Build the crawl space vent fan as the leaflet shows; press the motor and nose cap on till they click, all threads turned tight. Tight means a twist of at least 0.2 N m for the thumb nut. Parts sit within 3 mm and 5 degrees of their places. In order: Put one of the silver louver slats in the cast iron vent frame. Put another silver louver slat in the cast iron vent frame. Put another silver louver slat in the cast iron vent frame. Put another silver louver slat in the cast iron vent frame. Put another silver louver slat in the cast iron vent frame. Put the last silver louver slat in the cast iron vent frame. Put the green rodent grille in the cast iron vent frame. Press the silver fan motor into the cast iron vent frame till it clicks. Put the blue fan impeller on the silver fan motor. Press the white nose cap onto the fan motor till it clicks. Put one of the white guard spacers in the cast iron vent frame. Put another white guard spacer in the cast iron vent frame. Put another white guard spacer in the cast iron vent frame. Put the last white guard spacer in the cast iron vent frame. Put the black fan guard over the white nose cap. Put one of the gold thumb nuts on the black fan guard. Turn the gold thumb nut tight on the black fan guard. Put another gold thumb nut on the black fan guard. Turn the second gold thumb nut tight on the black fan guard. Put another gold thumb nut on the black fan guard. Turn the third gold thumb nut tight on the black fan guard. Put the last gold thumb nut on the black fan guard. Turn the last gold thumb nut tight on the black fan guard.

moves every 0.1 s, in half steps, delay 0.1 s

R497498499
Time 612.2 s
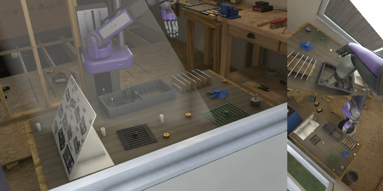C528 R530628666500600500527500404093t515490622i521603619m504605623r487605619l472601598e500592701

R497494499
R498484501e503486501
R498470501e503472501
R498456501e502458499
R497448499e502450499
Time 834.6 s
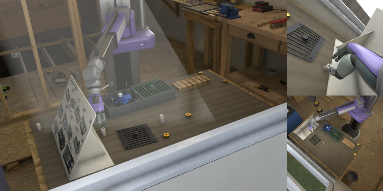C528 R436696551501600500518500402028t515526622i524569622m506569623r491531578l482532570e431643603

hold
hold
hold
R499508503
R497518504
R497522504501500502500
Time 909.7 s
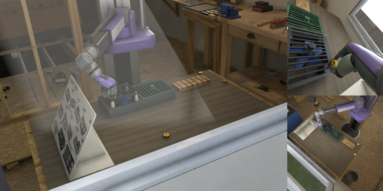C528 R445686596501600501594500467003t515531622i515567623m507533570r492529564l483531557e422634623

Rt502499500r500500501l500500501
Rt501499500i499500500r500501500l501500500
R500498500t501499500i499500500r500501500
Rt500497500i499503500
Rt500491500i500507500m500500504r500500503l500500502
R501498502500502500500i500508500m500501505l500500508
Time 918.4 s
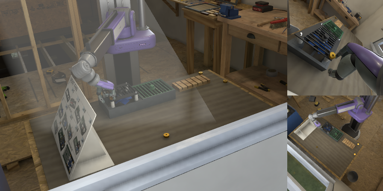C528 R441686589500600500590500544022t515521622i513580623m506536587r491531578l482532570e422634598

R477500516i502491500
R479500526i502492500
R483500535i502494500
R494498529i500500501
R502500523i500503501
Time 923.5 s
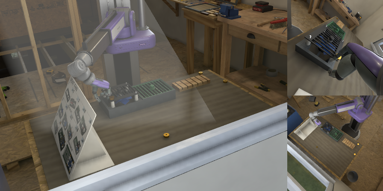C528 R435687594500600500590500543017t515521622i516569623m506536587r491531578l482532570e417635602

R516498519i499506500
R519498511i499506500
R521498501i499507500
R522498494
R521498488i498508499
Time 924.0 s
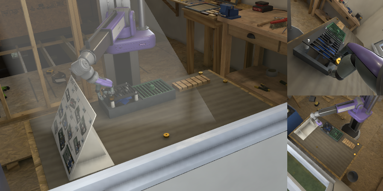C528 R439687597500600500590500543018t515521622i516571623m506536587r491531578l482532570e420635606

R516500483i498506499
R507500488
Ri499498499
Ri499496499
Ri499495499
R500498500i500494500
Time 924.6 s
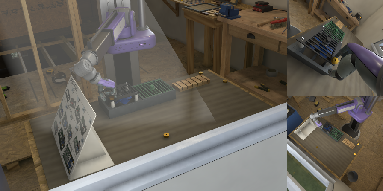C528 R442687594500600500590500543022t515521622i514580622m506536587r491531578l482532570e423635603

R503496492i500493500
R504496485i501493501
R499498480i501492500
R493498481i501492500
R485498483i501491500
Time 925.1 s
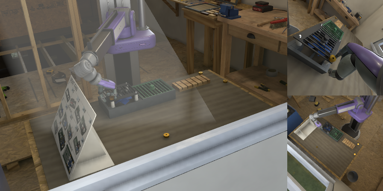C528 R442686591500600500590500543021t515521622i514578623m506536587r491531578l482532570e424635601

R479498488i501491500
R474500497
R473500509i502492500
R477498516
R484498521i501499500
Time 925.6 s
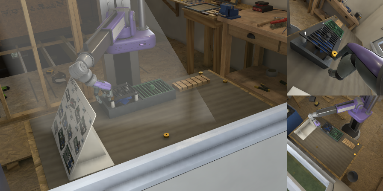C528 R437687589500600500590500543016t515521622i515568623m506536587r491531578l482532570e419635598

R491498522i500504500
R495500522i499506500
R502500523
R509498522i499506500
R515498517i499507500
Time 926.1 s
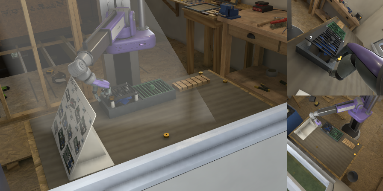C528 R435687595500600500590500543017t515521622i516569623m506536587r491531578l482532570e417635603

R520498510
R523498502i499510501
R522498496
R521498488i498509500
R515500481
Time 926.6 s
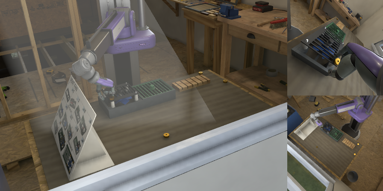C528 R440687596500600500590500544021t515521622i516577623m506536587r491531578l482532570e421635606

R511500481i498501500
R507498481i499498500
R502498481i499496500
R495498480i500495500
R486498485i500495499
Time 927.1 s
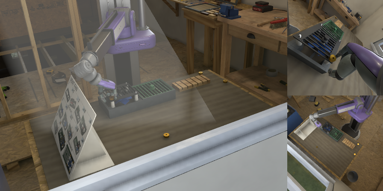C528 R442687591500600500590500543022t515521622i514579623m506536587r491531578l482532570e424635601

R480498490i501495499
R475498499i501494499
R475498508i501494500
R477498516
R479498526i501495500
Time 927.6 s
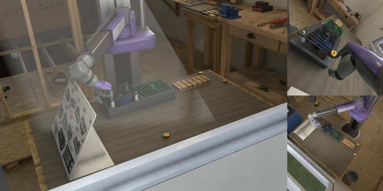C528 R438687588500600500591500542020t515521622i514575622m506536587r491531578l482532570e419635598

R486500531i501499500
R496500529i501502500
R502500523i500503501
R508498521i500504501
R515498517i499506501
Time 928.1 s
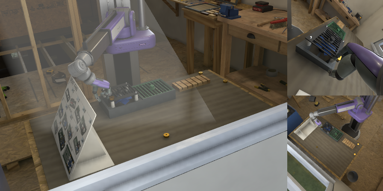C528 R435687595500600500590500543017t515521622i516569623m506536587r491531578l482532570e417635603

R521498512i499505500
R521498503i499506500
R522498494i499507500
R521498488i498508500
R516500483
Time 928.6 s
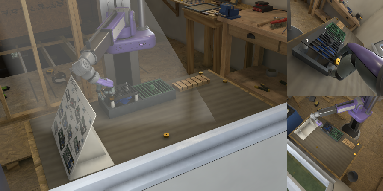C528 R440687596500600500590500544019t515521622i517575623m506536587r491531578l482532570e421635605

R507500488
hold
Ri499497500
Ri499496500
Ri500494500
hold
Ri501493500
Ri501492500
Ri501491500
Ri501491500
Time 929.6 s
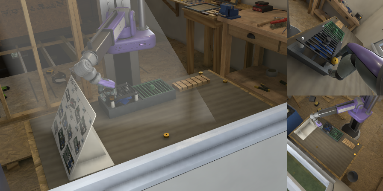C528 R442687594500600500590500543021t515521622i514578623m506536587r491531578l482532570e423635604

Ri501490499
Ri501489499
hold
Ri501489499
R498498496
R501496488i502488499
R499496480
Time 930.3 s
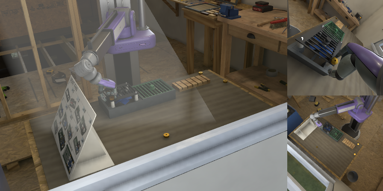C528 R442687594500600500590500543021t515521622i515576623m506536587r491531578l482532570e423635603

R494498478i501488499
R486498480
R479498484i501488499
R474498492i502489499
R473498504
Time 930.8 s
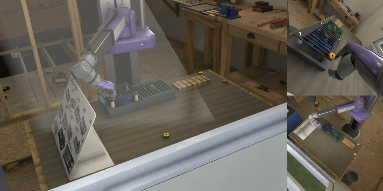C528 R441687589500600500590500543018t515521622i515571623m506536587r491531578l482532570e422635598

R477498511i501500500
R484498517i499508501
R487500519i499509501
R491500522i499508501
R498498523
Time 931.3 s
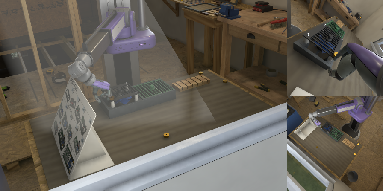C528 R436687591500600500590500543017t515521622i516569623m506536587r491531578l482532570e417635600

R505498524i499506500
R512498521i499507500
R520498515i499508500
R523498507i499508500
R523498498i499507500
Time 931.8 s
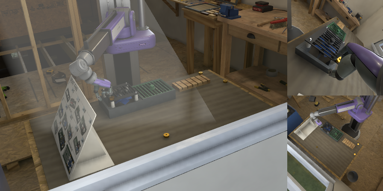C528 R437687596500600500590500543018t515521622i516571623m506536587r491531578l482532570e419635606

R520498490i498507500
R517498485i498506500
R516500488i498502500
R517500498i498498500
R516498506t501505499i501497500
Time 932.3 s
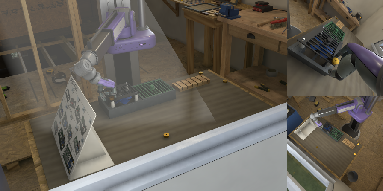C528 R442687594500600500590500543022t515521622i514580623m506536587r491531578l482532570e423635604

R512498506t502519495i503482498m500499497r500499497l500500498
R506498504t500502500i501501500m500500499r500500499l500500501
Ri500501500m500500501
R501498502i499503501m500501502
Rt500503500i500494500m500500501
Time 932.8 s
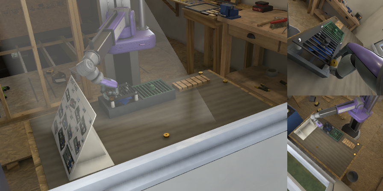C528 R445687595500600500590500543013t515527621i516575623m506536586r491531578l482532570e425635605

Rt502522493i502476495m500499497r500499497l501500498
Rt500503499i500494499m500500499r500500499l500501501
Rt500494501i500503500r499500500
Rt500492502i500505501m500501502r500500501
Rm500500501
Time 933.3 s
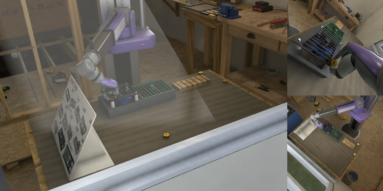C528 R445687595500600500590500543008t515529621i515568622m506536586r491531578l482532570e425635605

Rt500498500
Ri500499500
Rt500501500
hold
Rt500502500i500496500
Ri500496500
R499498503t501509498i501489499m500499499r500500498l501500499
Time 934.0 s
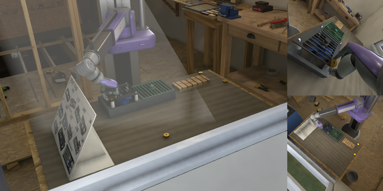C528 R445687595500600500590500543012t515525622i515569623m506536587r491531578l482532571e425635605

Rt502521493i503476494m500498496r500499496l501499497
Rt504534485i506463486m500498496l502499496
Rt505537479i509457479m500498496r500499496l502499496
R498496501t505536480m500498496r500499496l502500496
Rt506538479i509456478m500498496r500499496l501499496
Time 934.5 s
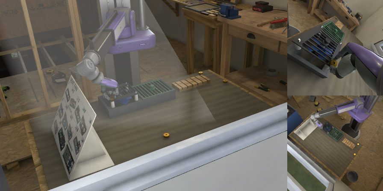C528 R445687595500600500590500543003t515531621i516565623m506534582r492530575l483531566e426635605

Rm500499496r500499496l501499496
Rm500499496r500499496l501499496
Rt506537479i509457479m501499496r500499496l501500496
R498498501500504500500m501499496r500499496
R498498501500522500500i509456478m500499496r500499496l500500498
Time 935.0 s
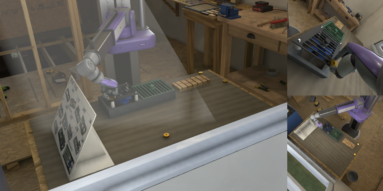C528 R445687595500600500590500543002t515531621i515565623m507532576r492529569l484530560e426635605

R496498502500540500500m500500496r500500496l500500498
R496498502500548500500
R496498502498550501500
R496498502497552499500m500501497r500500497l500501500
R496498502499552498500
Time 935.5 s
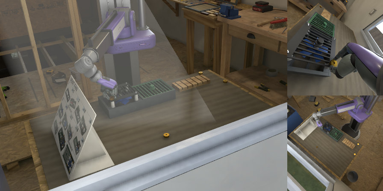C528 R445687595500600500600500507002t515532621i516565623m507532572r492528566l483530557e423635613

R496498502500552500500
R496498502498552501500
R496498502498552501500
R496498502500552500500
R496498502500552500500
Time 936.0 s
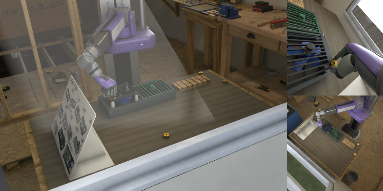C528 R445687596500600500592500460002t514532621i516565623m507533570r492528564l483531556e423635626

R496498502498550501500
R496498502498552501500
R496498502498550501500
R496498502498538501500t511537479
R496498500498526501500
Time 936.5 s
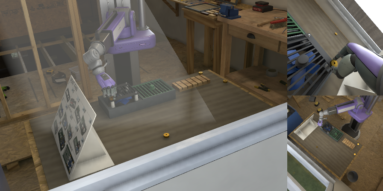C528 R445687596501600500565500424001t510532620i517565623m507533570r492528564l483531556e428635638

R494498501498520501500
R498498501500494500500t514537478
hold
hold
hold
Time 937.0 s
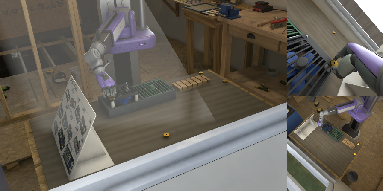C528 R445687596501600500563499422002t512532621i517565623m507533570r492528564l483531556e429635640

R499498503500502500500
R499498503500506500500
R499498503501518502500
R499498503501530502500t514538478i508457479
R499498503499536503500
R499498503498536501500
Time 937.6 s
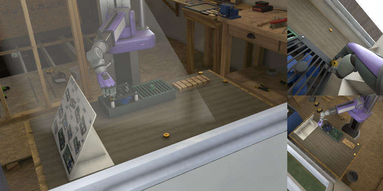C528 R445687596500600500550500413002t512532621i517565623m507533570r492528564l483531556e431635642

R499498503500536500500
R499498503500536500500
R499498503500536500500t515538477
R499498503500534500500
R497498504499526503500
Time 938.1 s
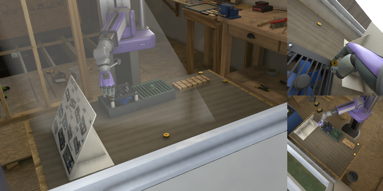C528 R445687596501600500521500402002t511532621i516565623m507533570r492528564l483531556e438635647

R499498503500492500500
Rt517538477
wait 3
Rt511527488i504470490
Rt503507498i500493499r500500499
Rt500499500i500501500r500500501
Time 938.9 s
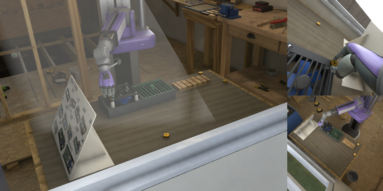C528 R445687596501600500522500403002t513531621i517565623m507533570r492528564l483531556e438635647

Rr499500500
Rt501499500r500500499
Ri499500500r500500499
Rt501497500i499503500
Rt502493500i499506500m500500505r500500503l500499504
Rt503494500i499506499m500501506l500500504
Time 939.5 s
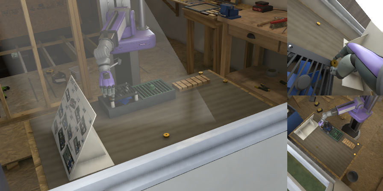C528 R445687596501600500522500402008t512528621i516569623m507533570r492528565l483531557e438635647

Rt502497501i499503500m499502511r499502509l499501507
Rm500501505r499501506l500500505
R500496500t501499500i500501500m500500507l500501508
R502486499t501500500i500498500m500501504r500502506l500501506
R505466496i500499500r500502504
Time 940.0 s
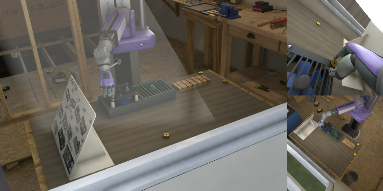C528 R445687596501600500522500402015t515523622i515573623m507534581r491529574l482531566e438634647

R517456485m499501503
R545468460500498500500m500501503r500500501l500500503
R571484439500496500500m500501503l500500502
R584494426500494500500
R586498425500494500500
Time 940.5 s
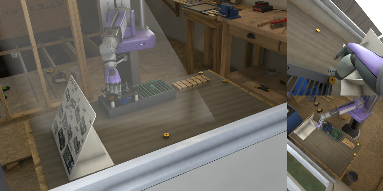C528 R457679586500600501523500403015t515523622i515572623m507535586r491531578l482532570e446628639

R588498424498494501500m500501501
R588498424497494499500
R588498424499496498500
R588498424499496498500
R588498424497494499500
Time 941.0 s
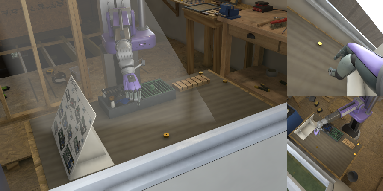C528 R481679565500600501528501404016t515523622i515572623m507536587r492531578l482532570e465628618

R589498426497494499500
R588498424499494498500
R583504427
R572518438497496499500
R555536453497496499500
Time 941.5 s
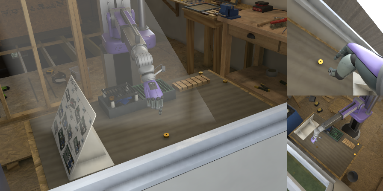C528 R505680545500600501533501405016t515523622i515572623m507537587r492531578l482532570e485628596

R530562475
R508576494
R499568503
R496550502
R496534502
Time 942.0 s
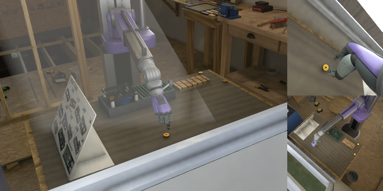C528 R511697540500600501534500406016t515523622i515572623m507537587r492531578l482532570e492642589

R498518501
R499508503
R499504503
hold
hold
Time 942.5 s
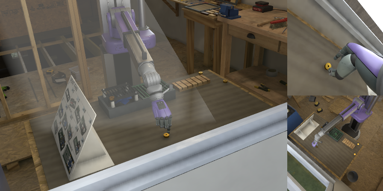C528 R511701540500600500534500406016t515523622i515572623m507537587r492531578l482532570e492648589

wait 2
R498506501
R498516501
R497522504500498500500
R497522504
R497524504
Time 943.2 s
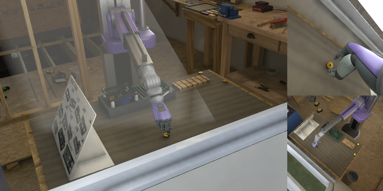C528 R511705540500600500535500406016t515523622i515572623m507537587r492531578l482532570e492650589

R497524504
R499518503
R499512503
hold
hold
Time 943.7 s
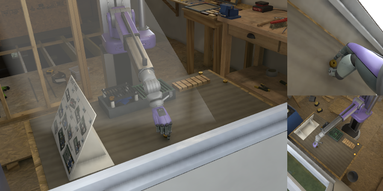C528 R511711541500600500535500406016t515523622i515572623m507537587r492531578l482532570e492656589

R498498501t500501500i500496500
Rt500505500i501492499
hold
Ri501494499
Rt500504500i500501500
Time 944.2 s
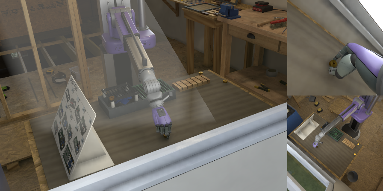C528 R511711541500600500535500406009t515527622i516566622m507537587r492531578l482532570e492656589

Rt500504499i500501500m500500499r500500499
Rt501509497i501495499m500498496r500499496l501500497
Rt501511496i501488498l502499496
Rm500498496r500499496
Ri501487497m500498496r500499496l502499496
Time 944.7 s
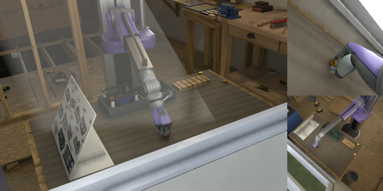C528 R511711541500600500535500406005t515530621i516566623m507535584r492530575l483531567e492656589

Rt501511497i502487497m500498496r500499496l501499496
Rm500499496r500499496
Ri502489498m500499496r500499496l501499496
Rm500499496r500499496
Rm500499496r500499496l501500497
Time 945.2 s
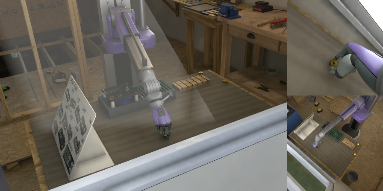C528 R511711541500600500535500406004t515529621i516565623m507533578r492529571l484530561e492656590

R498494501i501488497m500499496r500499496
R498474501m500499496r500499496l500501499
R498448501
R499424503m500500497r500500497l500501499
R499414503
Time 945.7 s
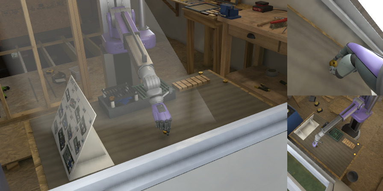C528 R511704541500600500535500406004t515529622i515565622m507532573r492528567l484530558e492651590

R498422501
R498444501
R498470501m500500499r500501498
hold
hold
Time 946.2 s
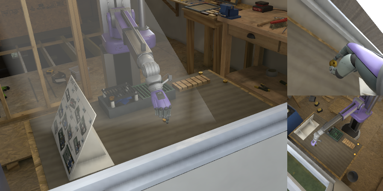C528 R511689541500600500535500406004t515529622i515565622m507532571r492528565l483531557e491637590

hold
B497502500
B487508500
R500494504 B474516500
B462523500
B455527500
